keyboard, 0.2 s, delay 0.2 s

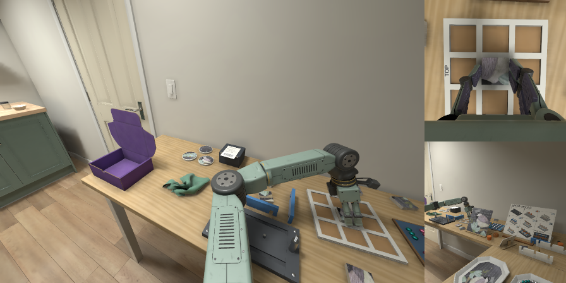R 494 490 368, 40 91 -14, -33 0 -94, 55. Base. Camera 528, 0 47 88, 100 0 0

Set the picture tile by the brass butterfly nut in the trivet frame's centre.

> r1 z11
